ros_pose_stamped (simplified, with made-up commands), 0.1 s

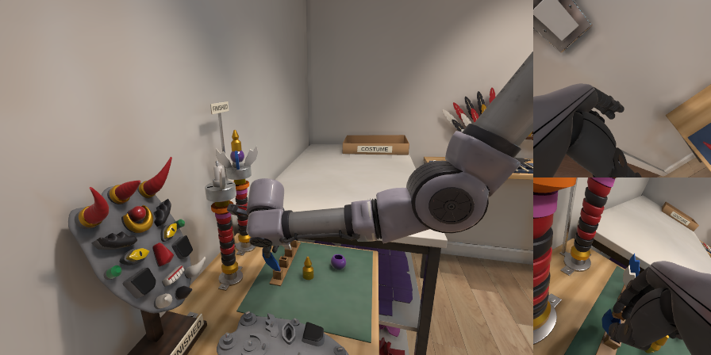R 551 -348 87, 14 0 -99, 0 -100 0, 13, tips 15 33 125, 22 62 125, 5 62 125, -11 40 66, -27 38 59. L 592 425 282, 0 0 -100, -100 0 0, 96, tips 15 12 123, 26 -105 124, 5 -106 125, -16 -106 122, -40 -102 103. Base. Camera 307 264 500, 35 -89 -30, -94 -34 -6
right_pose: {position: {x: 0.5509, y: -0.3484, z: 0.0869}, orientation: {x: -0.998, y: 0.001, z: -0.069, w: 0.001}}
right_gripper: {position: 0.0135}
right_thumb: {thumb_x: 0.0152, thumb_y: 0.0331, thumb_z: 0.1247}
right_index: {index_x: 0.0217, index_y: 0.0616, index_z: 0.1254}
right_middle: {middle_x: 0.0050, middle_y: 0.0616, middle_z: 0.1252}
right_ring: {ring_x: -0.0113, ring_y: 0.0401, ring_z: 0.0661}
right_little: {little_x: -0.0270, little_y: 0.0375, little_z: 0.0593}
left_pose: {position: {x: 0.5924, y: 0.4245, z: 0.2821}, orientation: {x: -0.707, y: 0.707, z: 0.000, w: 0.000}}
left_gripper: {position: 0.0960}
left_thumb: {thumb_x: 0.0150, thumb_y: 0.0120, thumb_z: 0.1231}
left_index: {index_x: 0.0259, index_y: -0.1054, index_z: 0.1244}
left_middle: {middle_x: 0.0050, middle_y: -0.1062, middle_z: 0.1253}
left_ring: {ring_x: -0.0161, ring_y: -0.1064, ring_z: 0.1217}
left_little: {little_x: -0.0397, little_y: -0.1020, little_z: 0.1032}
base: {forward: 0.0000, left: 0.0000, turn_left: 0.000}

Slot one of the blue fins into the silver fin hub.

right_pose: {position: {x: 0.5538, y: -0.3481, z: 0.0750}, orientation: {x: -0.998, y: 0.001, z: -0.070, w: 0.001}}
right_gripper: {position: 0.0045}
right_thumb: {thumb_x: 0.0152, thumb_y: 0.0382, thumb_z: 0.1247}
right_index: {index_x: 0.0207, index_y: 0.0566, index_z: 0.1255}
right_middle: {middle_x: 0.0050, middle_y: 0.0566, middle_z: 0.1253}
right_ring: {ring_x: -0.0116, ring_y: 0.0408, ring_z: 0.0653}
right_little: {little_x: -0.0273, little_y: 0.0375, little_z: 0.0594}
left_pose: {position: {x: 0.5923, y: 0.4245, z: 0.2821}, orientation: {x: -0.707, y: 0.707, z: 0.000, w: 0.000}}
base: {forward: 0.0000, left: -0.0002, turn_left: 0.000}
